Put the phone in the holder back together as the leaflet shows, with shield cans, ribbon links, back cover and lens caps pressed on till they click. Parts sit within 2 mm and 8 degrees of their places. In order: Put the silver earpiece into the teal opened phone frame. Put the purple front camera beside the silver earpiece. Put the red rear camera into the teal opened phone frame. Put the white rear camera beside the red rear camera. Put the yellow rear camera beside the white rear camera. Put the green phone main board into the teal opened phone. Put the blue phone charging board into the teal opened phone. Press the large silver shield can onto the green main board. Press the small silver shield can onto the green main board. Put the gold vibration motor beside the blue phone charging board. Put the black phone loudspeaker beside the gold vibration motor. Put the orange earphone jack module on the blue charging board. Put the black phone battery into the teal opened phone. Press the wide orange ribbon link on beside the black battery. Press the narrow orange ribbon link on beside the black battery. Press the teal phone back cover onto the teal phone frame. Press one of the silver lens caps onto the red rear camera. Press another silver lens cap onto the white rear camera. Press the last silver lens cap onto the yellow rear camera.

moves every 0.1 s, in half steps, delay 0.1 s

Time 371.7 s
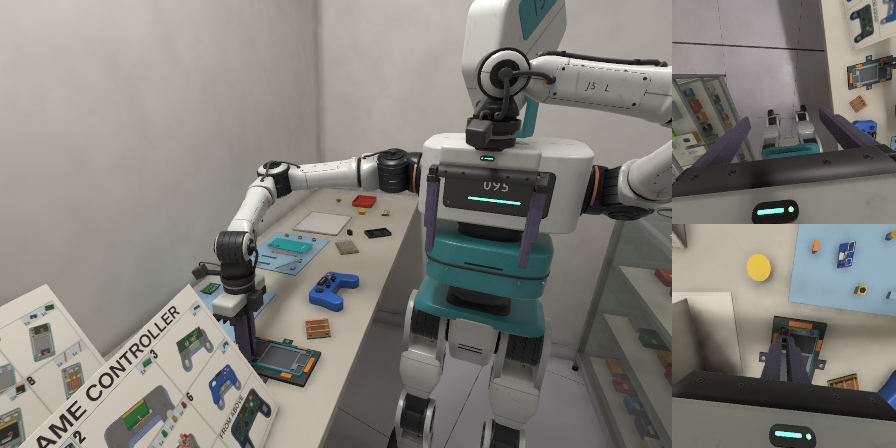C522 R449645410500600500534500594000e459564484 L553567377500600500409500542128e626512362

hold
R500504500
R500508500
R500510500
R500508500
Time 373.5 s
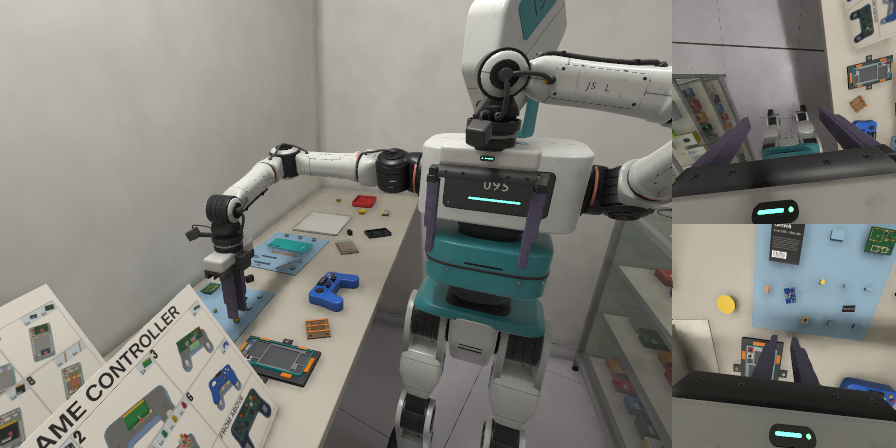C522 R437634436500600499533501594025e465556506 L553567377500600500409500542128e626512362

R482526545e511500523
R491524522
R496518507
R499512502
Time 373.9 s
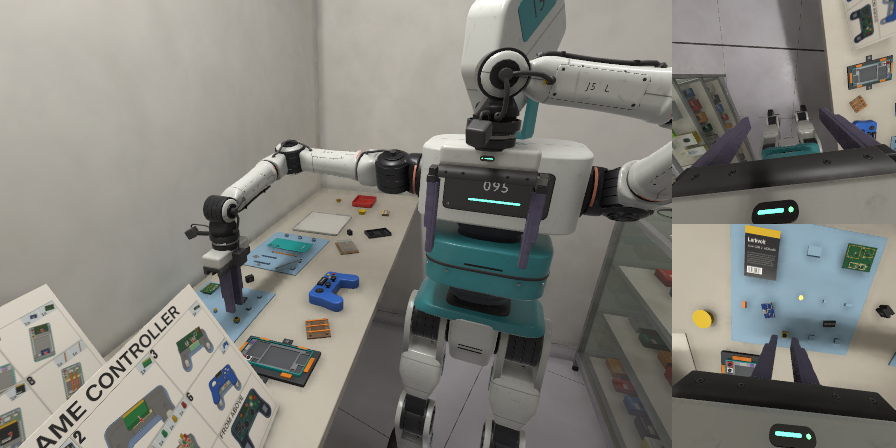C522 R433639446501600500533500595025e468555511 L553567377500600500409500542128e626513363

hold
hold
hold
R500508500
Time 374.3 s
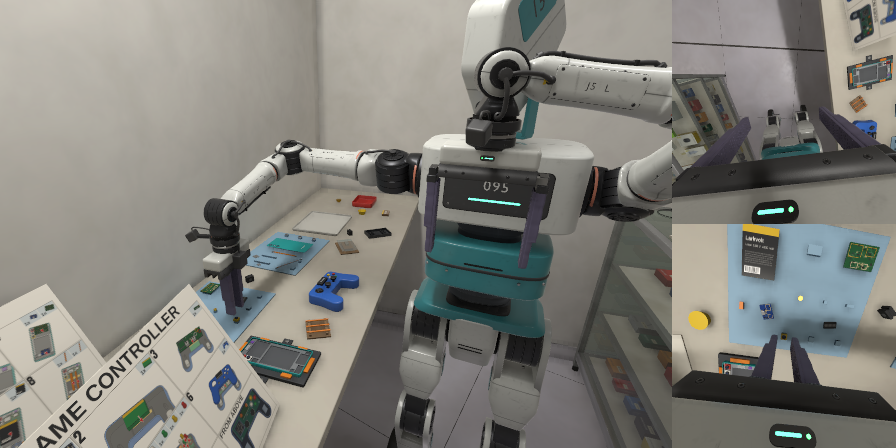C522 R433640447500600500533500595025e468555511 L553567377500600500409500542128e626513363

R500518500
R500526500
R500530500
R498524499
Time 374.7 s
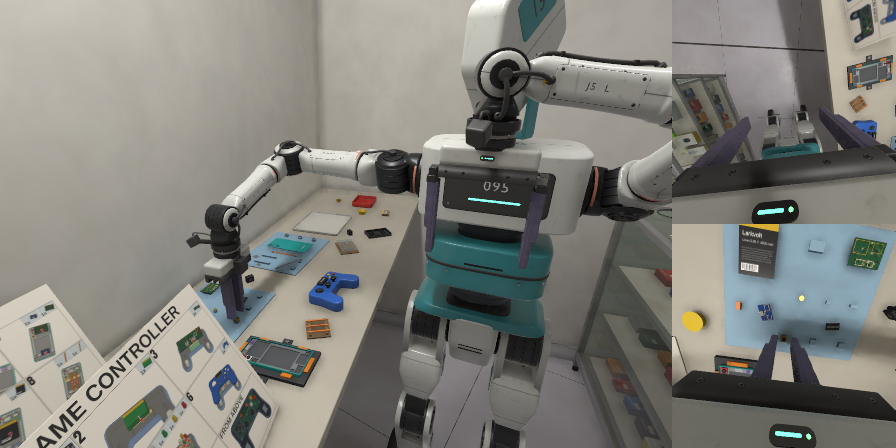C522 R433645447500600500533499595025e467555510 L553567377500600500409500542128e626513363

R500516500
hold
R500502500
R500500500
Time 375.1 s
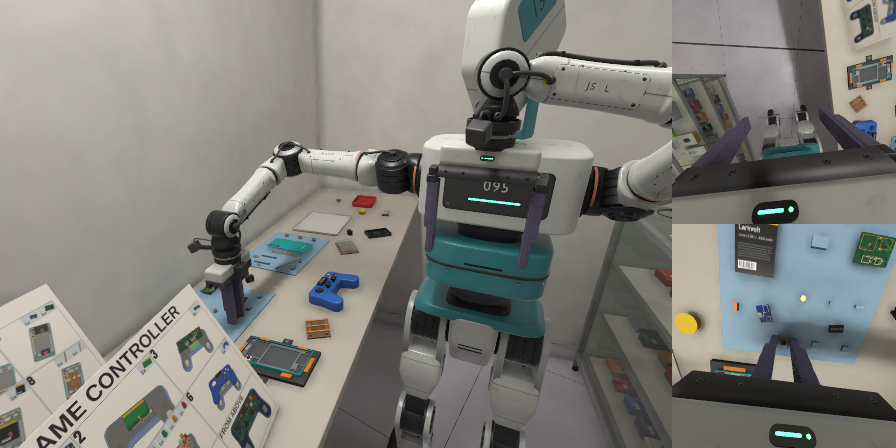C522 R433648447500600500533500595025e467556509 L553567377500600500409500542128e626513363

R500500500500500500485
hold
hold
hold
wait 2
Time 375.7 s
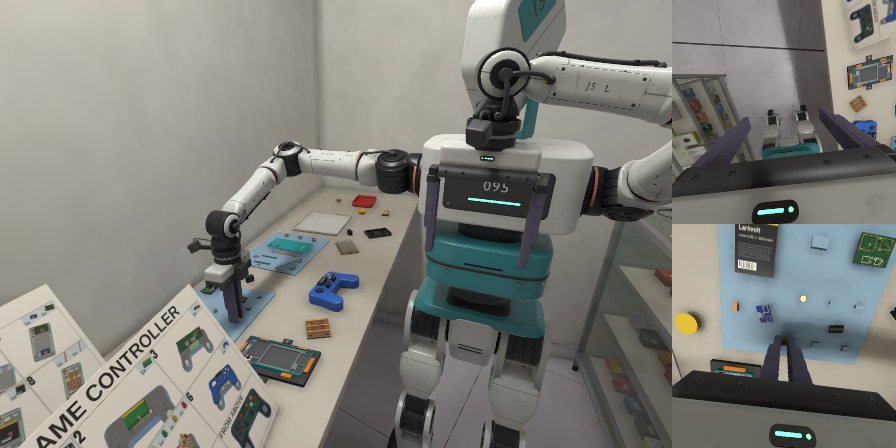C522 R433648447500600500533500595012e467556509 L553567377500600500409500542128e626513363

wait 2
R500488500
R501472498
R506450487
R513438473
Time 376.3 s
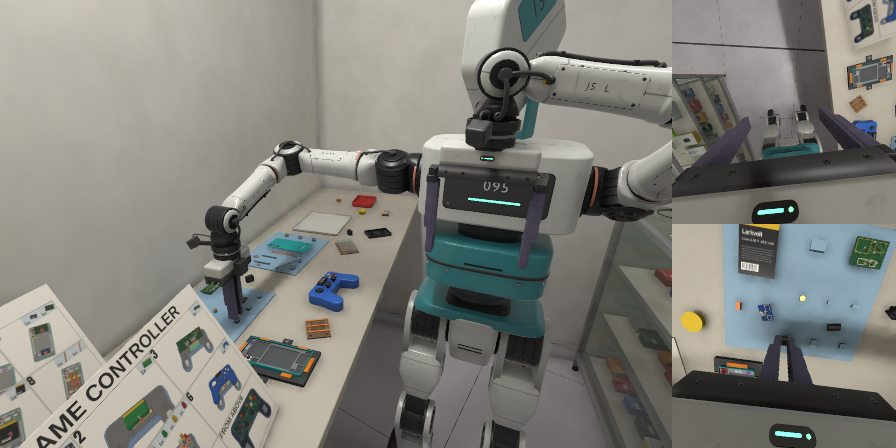C522 R433643446500600500533500595012e467555510 L553567377500600500409500542128e626513363

R527450446
R540472420500500500500
R547490407
R548500405
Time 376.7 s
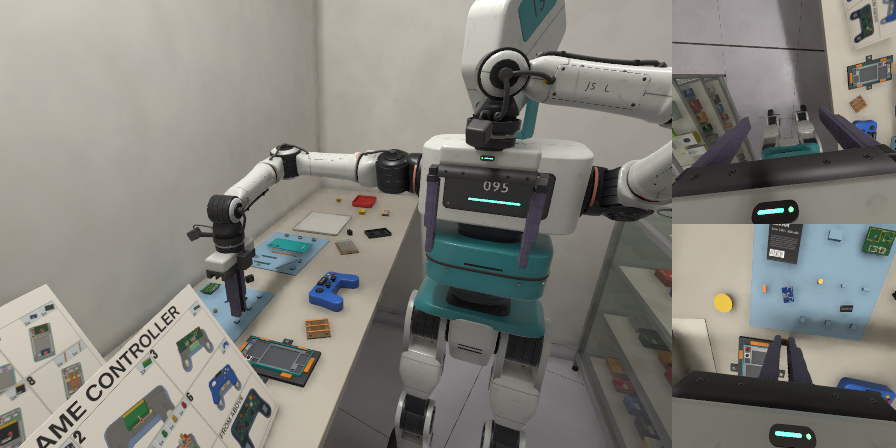C522 R440634432500600500533500595012e465557505 L553567377500600500409500542128e626513363

R547504407e476514428
R543510414
R532524436
R522540460498502499500
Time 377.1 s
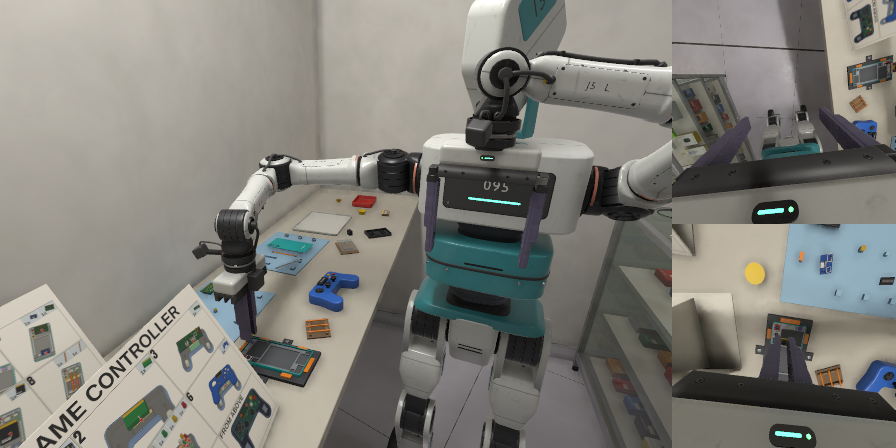C522 R450636413500600501533499595012e460561488 L553567377500600500409500542128e626512363

R510536480
R503524495
R501510498
hold
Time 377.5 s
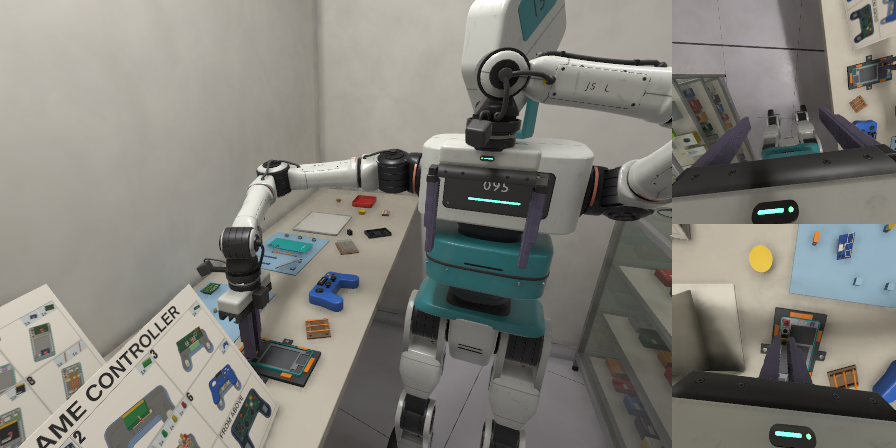C522 R452642409500600500534500594012e459563483 L553567377500600500409500542128e626513362

R500500500
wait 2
R500508500
R500518500
R499520502
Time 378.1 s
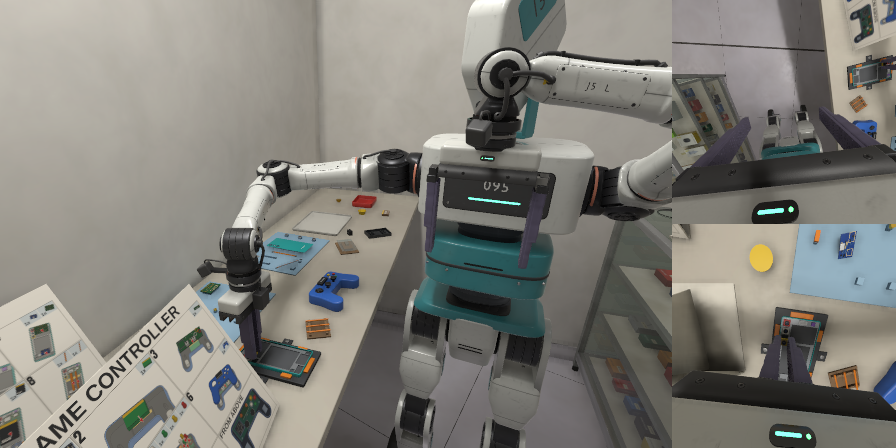C522 R452643409500600500534500594012e459563483 L553567377500600500409500542128e626513362

R500514500
R500508500
hold
hold
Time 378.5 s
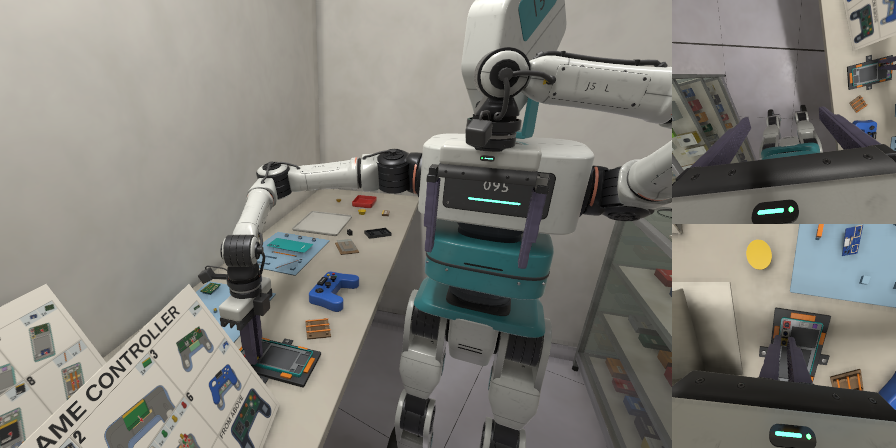C522 R452646409500600500533500594012e459564482 L553567377500600500409500542128e626513362

hold
R500500500500500500503
hold
R500496500
R500490500
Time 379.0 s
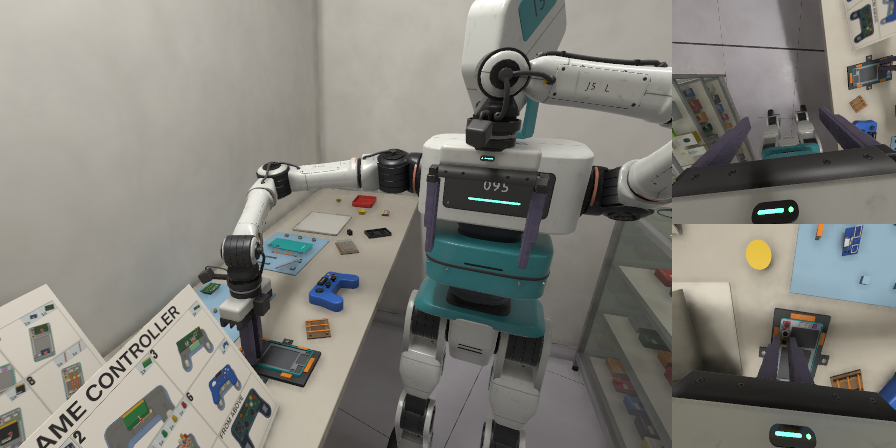C522 R452646409500600500534500594015e459564483 L553567377500600500409500542128e626513362

R501490498500500500485
hold
hold
R500500500
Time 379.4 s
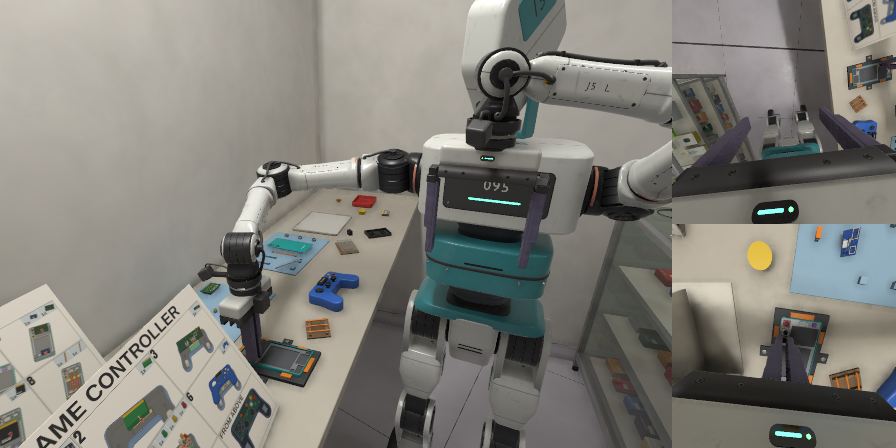C522 R452645409500600500534500594000e459564483 L553567377500600500409500542128e626513362

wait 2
R500502500
R500506500
R500508500
R500508500
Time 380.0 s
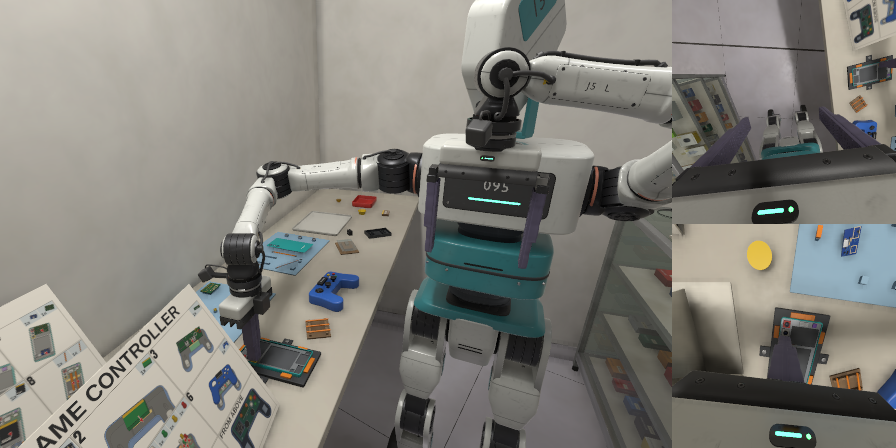C522 R452646409500600500534500594000e459564483 L553567377500600500409500542128e626513362

R500506500
hold
hold
R499492502
R498478504
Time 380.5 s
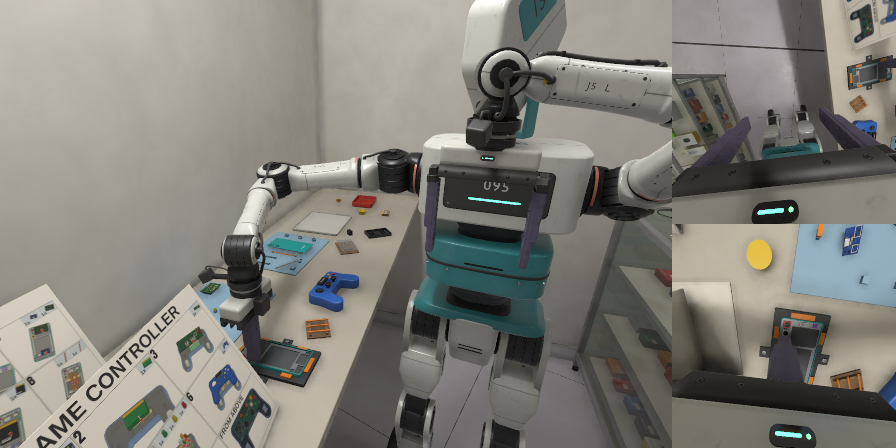C522 R452646409500600500533500594000e459564482 L553567377500600500409500542128e626513362

R492454512
R484440528500500500540
R469452554500500500540
R453476577502500501540
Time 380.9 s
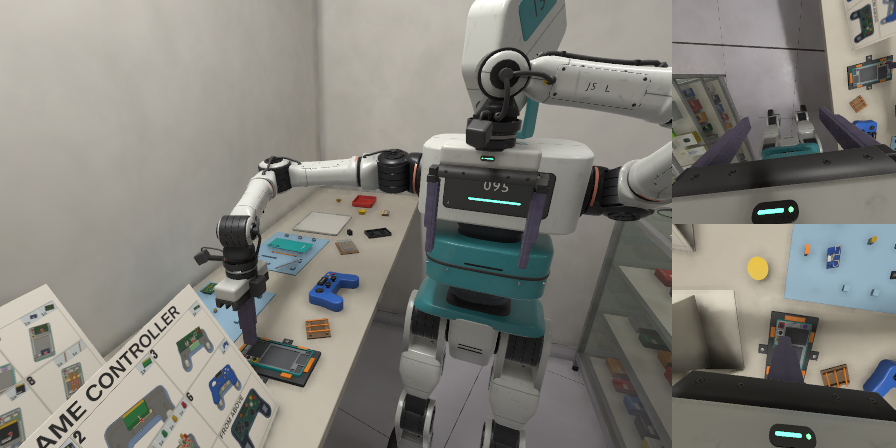C522 R449636413500600499533501594000e460562486 L553567377500600500409500542128e626513362

R445490587500500500540
R444498588500500500540
R444500590501498498529
R444500590
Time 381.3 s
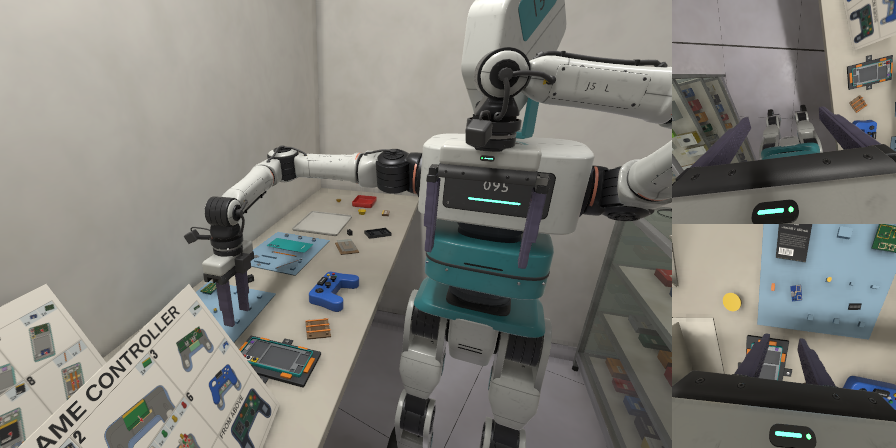C522 R437634433500600499533500594062e463558501 L553567377500600500409500542128e626513362

R444500588502500501500
R444502588
R444500588e520492537
R444500590e520496532
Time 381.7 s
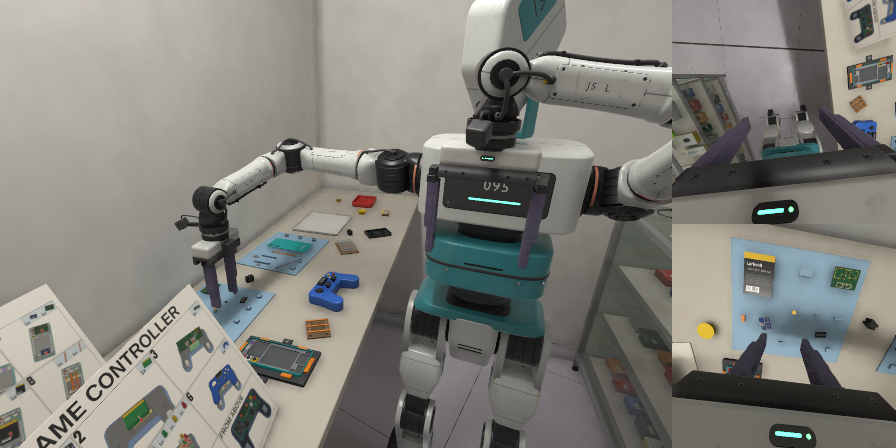C522 R425634453500600500533500595063e468554511 L553567377500600500409500542128e626513362

R444500590
R444500588
R448504586
R451508580
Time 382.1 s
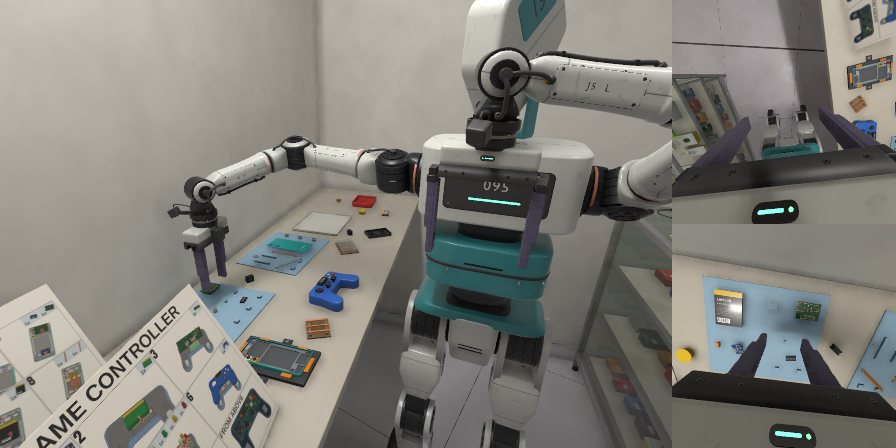C522 R412634473501600500533500594063e471553517 L553567377500600500409500542128e626513362

R460518563
R472530542
R487530522
R496520509
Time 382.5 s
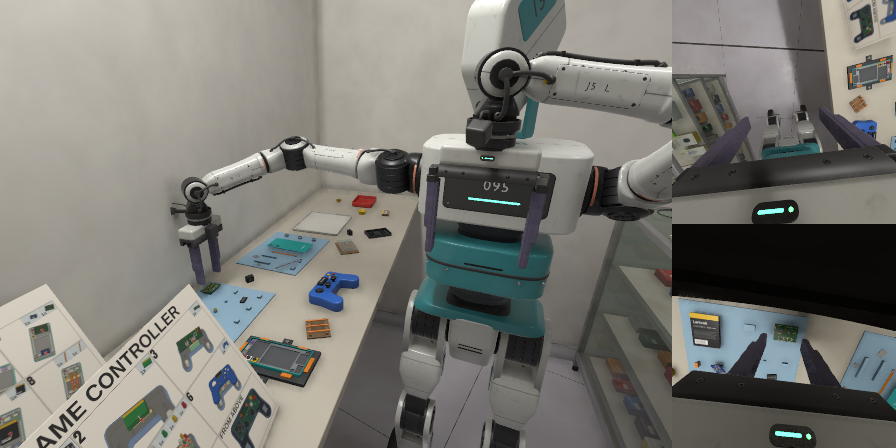C522 R404639485501600500533500595063e471553516 L553567377500600500409500542128e626513362

R499510502
hold
hold
hold
R500508500
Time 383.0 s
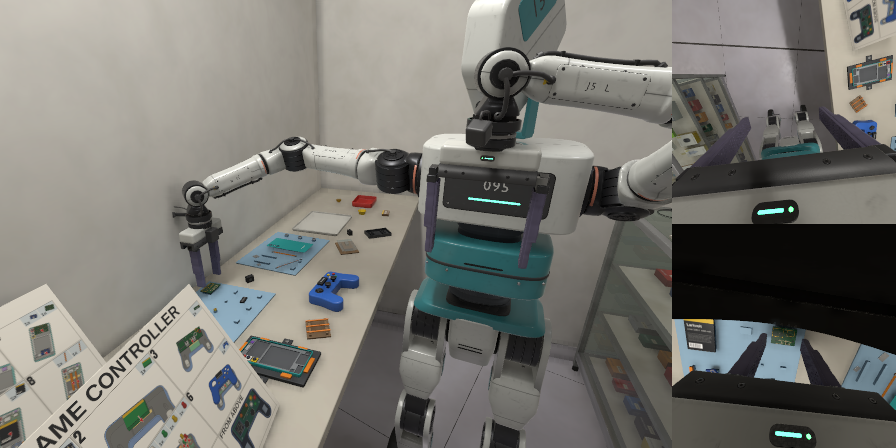C522 R404641486500600500533500594063e470554515 L553567377500600500409500542128e626513362

R500518500
R500526500
R498530499
R500524500
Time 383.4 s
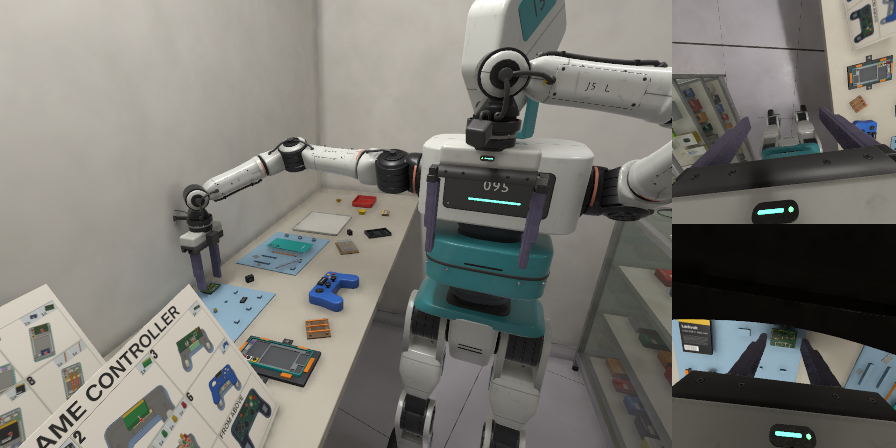C522 R404644486500600500533500594063e470554514 L553567377500600500409500542128e626513362

R500516500
hold
hold
hold
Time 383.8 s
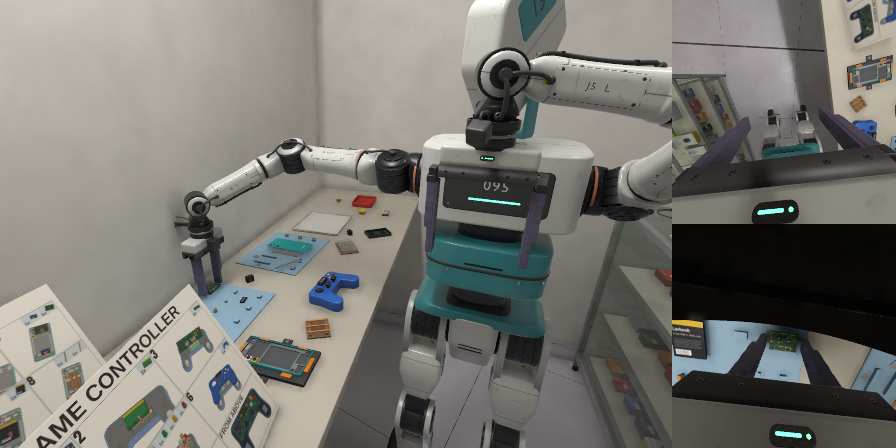C522 R404648486500600500533500594063e469555513 L553567377500600500409500542128e626513362

R500500500500500500485
hold
hold
hold
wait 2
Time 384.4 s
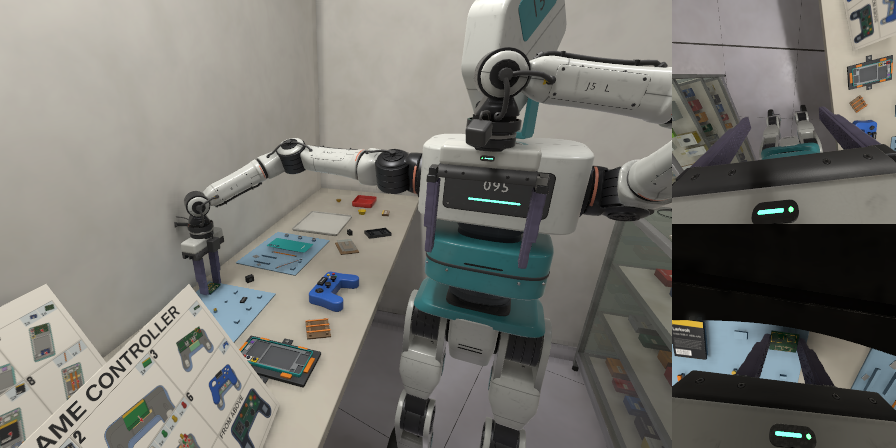C522 R404648486500600500533500594050e469555513 L553567377500600500409500542128e626513362

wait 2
R498486499
R502470496
R510448489
R519434476e515494523
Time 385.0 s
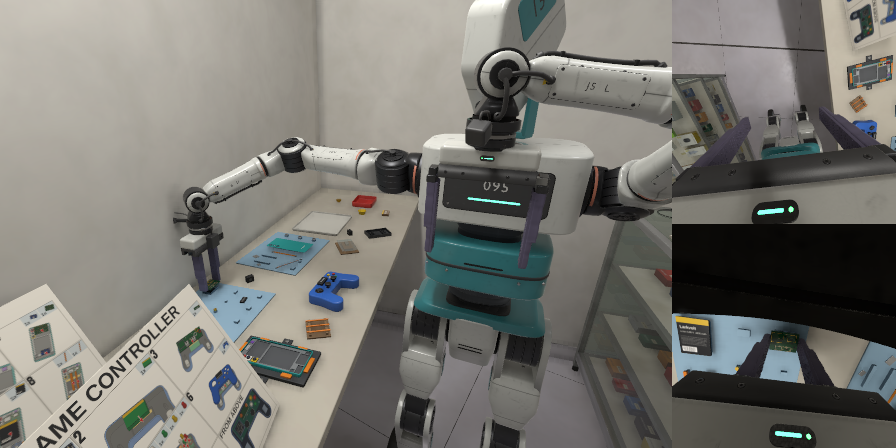C522 R405644485500600500533500594050e470554514 L553567377500600500409500542128e626513362

R538448447e514500521
R554472424
R562490412
R565498410
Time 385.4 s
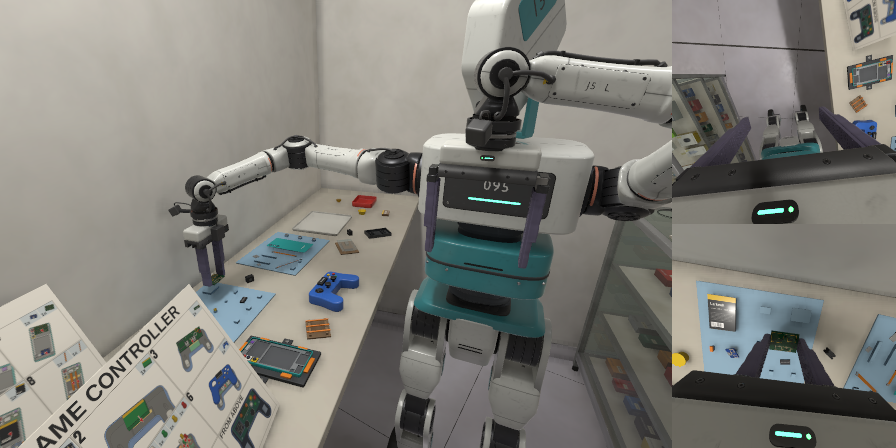C522 R414634472499600500533500594050e472553518 L553567377500600500409500542128e626513362

R566500408
R566500408
R564500409
R564500409
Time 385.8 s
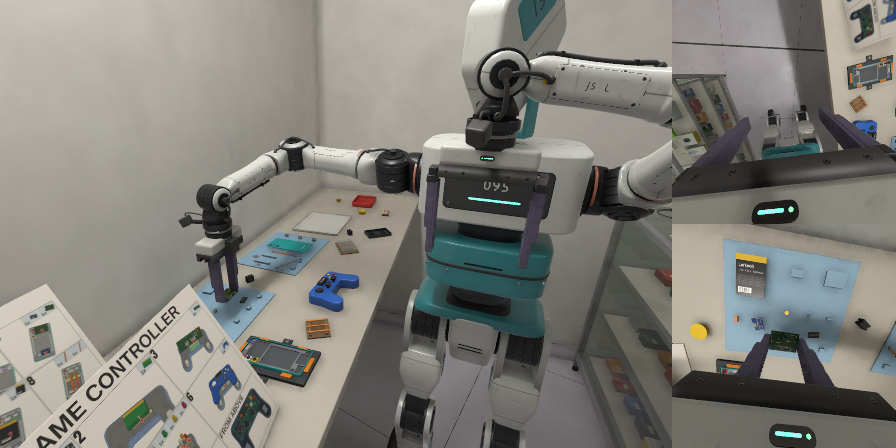C522 R429634452500600501533500594050e470554514 L553567377500600500409500542128e626513362

R565500410
R565502410
R564504412
R559508418
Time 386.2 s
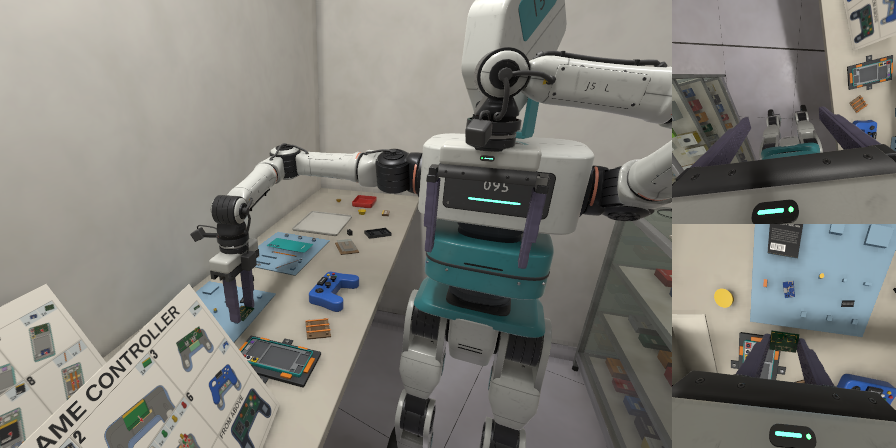C522 R443634431500600501533500594050e465557504 L553567377500600500409500542128e626513363

R546522436498502499500
R530536457
R516534477
R506524492
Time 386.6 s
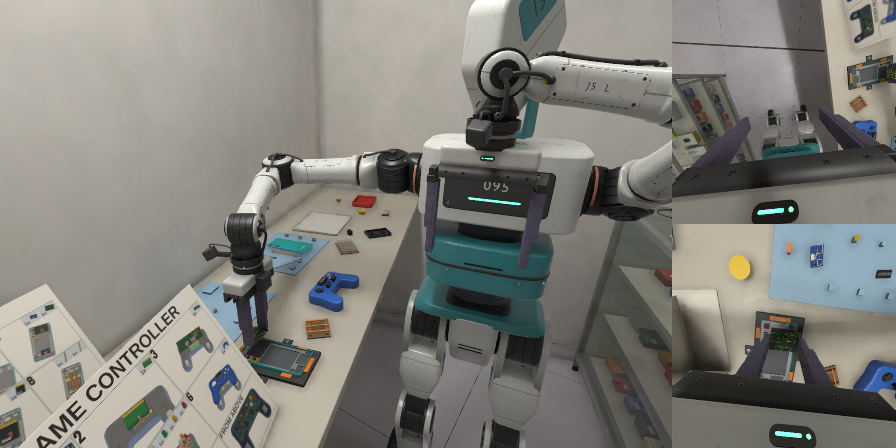C522 R452640419500600500534500594050e461561493 L553567377500600500409500542128e626513362

R501512498
hold
hold
hold
R502508501
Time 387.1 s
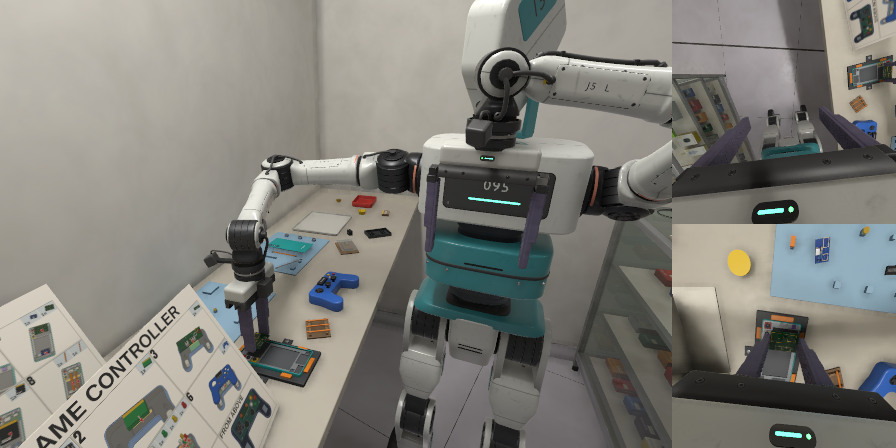C522 R453642418500600500534500594050e461562492 L553567377500600500409500542128e626513362

R502516501
R500518500
R498514499
R500508500
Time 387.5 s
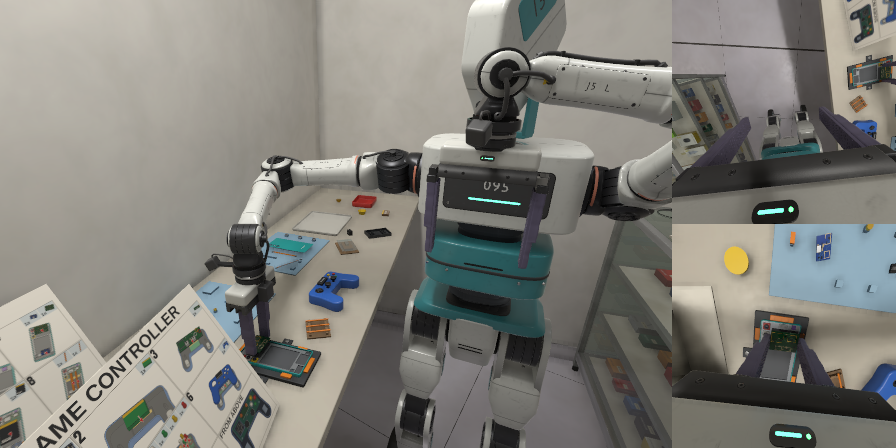C522 R453645418500600500534500594050e461562492 L553567377500600500409500542128e626513362

hold
hold
hold
R500500500500498500503
hold
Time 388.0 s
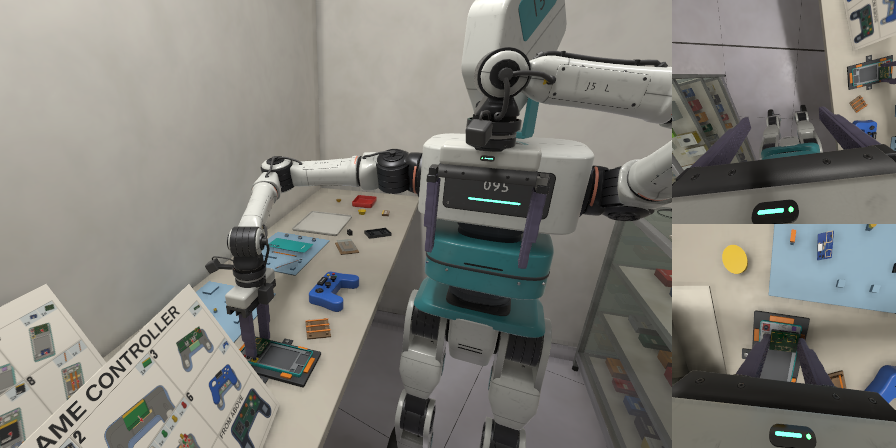C522 R453646418500600500533500594050e461563491 L553567377500600500409500542128e626513362

R500500500500500500500
R498500499
R498500499500500500490
R500500500500500500474
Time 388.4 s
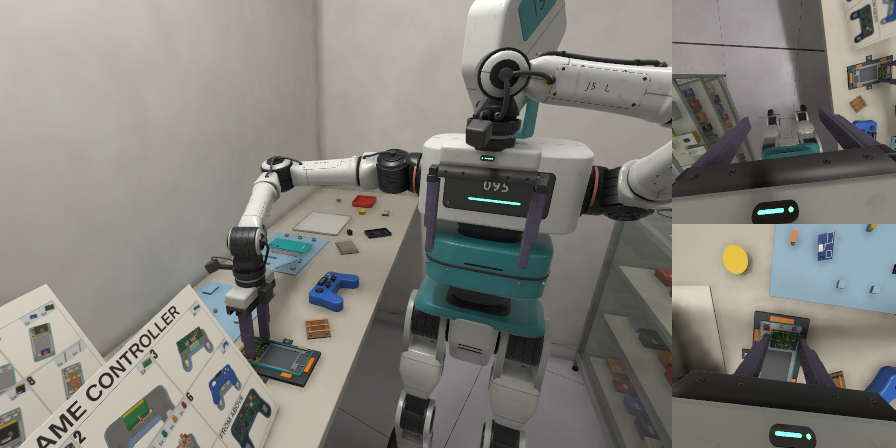C522 R453646418500600500533500594053e461563491 L553567377500600500409500542128e626513362

hold
hold
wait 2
R500502500
R500506500
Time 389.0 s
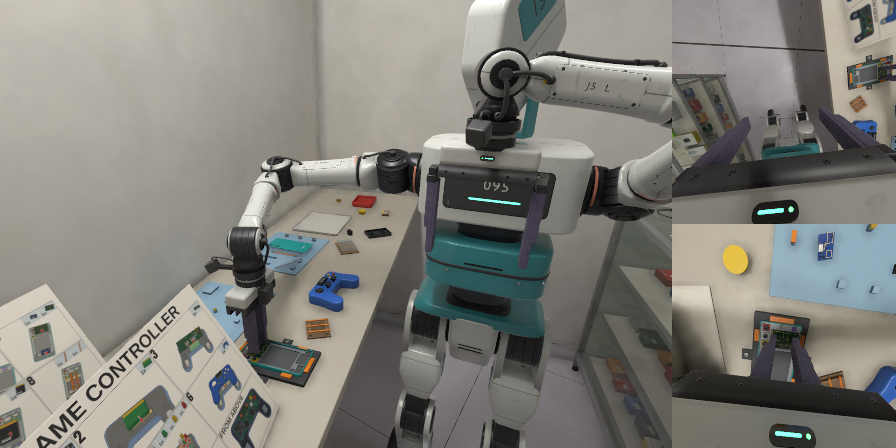C522 R453646418500600500533500594027e461563491 L553567377500600500409500542128e626513362

R500508500
R500508500
R500508500
hold
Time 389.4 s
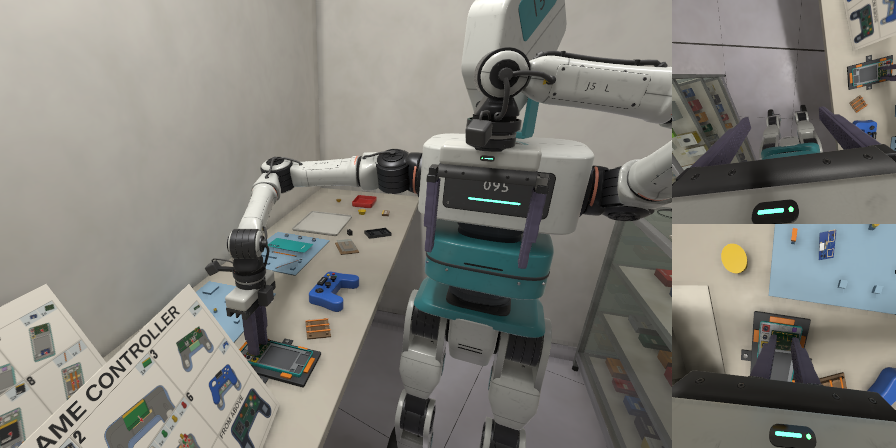C522 R453647418500600500533500594027e461563491 L553567377500600500409500542128e626513362

hold
hold
R500490500
R496472503
R485448513503496504500
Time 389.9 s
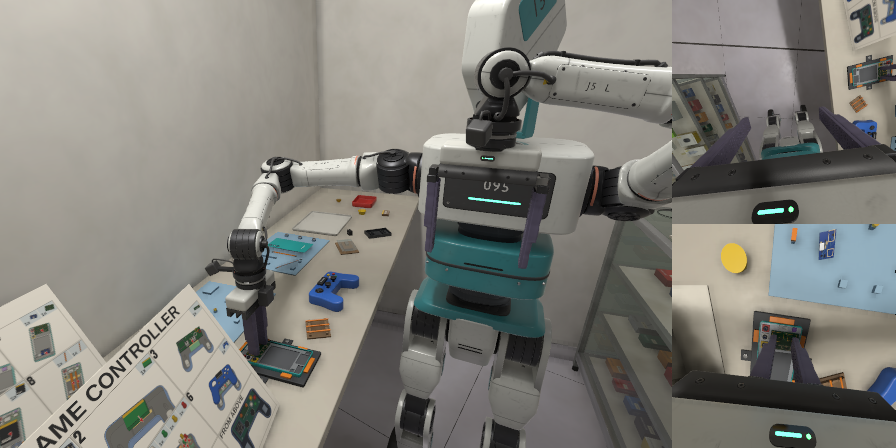C522 R453646418500600500533500594027e461563491 L553567377500600500409500542128e626513362

R468434524506490510507
R437450545511484519500
R413476562516476526500
R403494568517474529500
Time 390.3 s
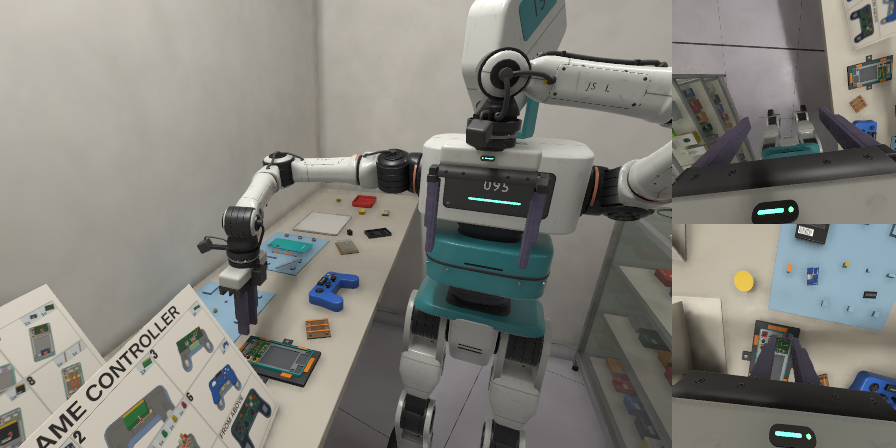C522 R445635424492600504526498597027e461560495 L553567377500600500409500542128e626513362

R405504564513476527500
R425520552511480523500
R449532535507486517500
R473534518504492509500
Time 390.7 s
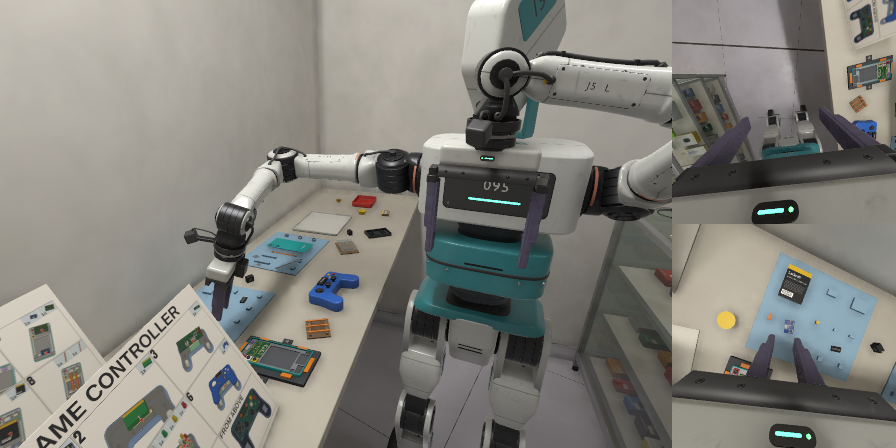C522 R425636438471595511509491599034e463558502 L553567377500600500409500542128e626513362

R490526506
R500514500499500502500
hold
hold
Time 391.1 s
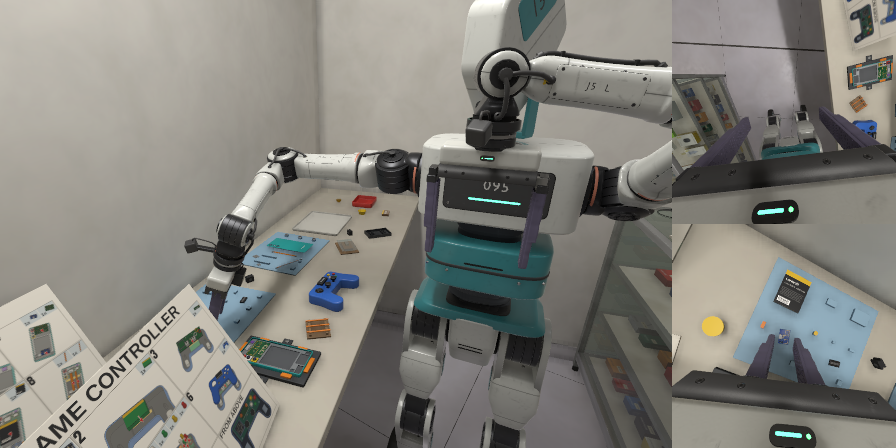C522 R421641440467594511506490599034e464558502 L553567377500600500409500542128e626513362

hold
R497508501
R493516501
R490524502
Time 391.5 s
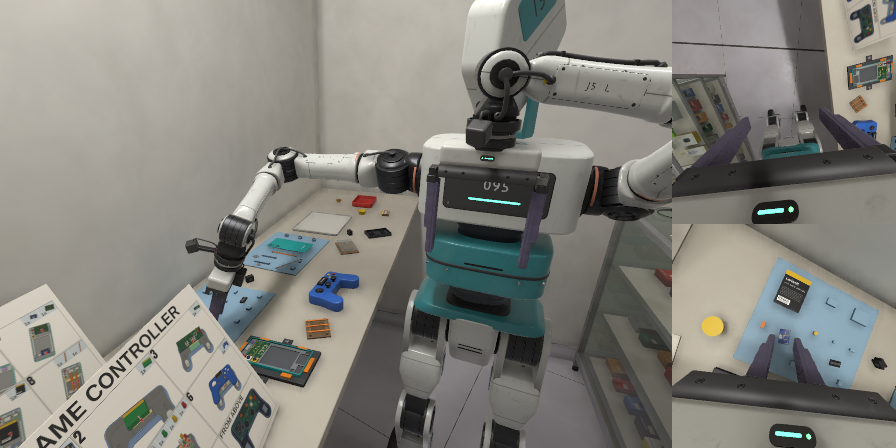C522 R421642440467594511506490599034e464558502 L553567377500600500409500542128e626513362

R491528504
R494524504
R495516502
hold
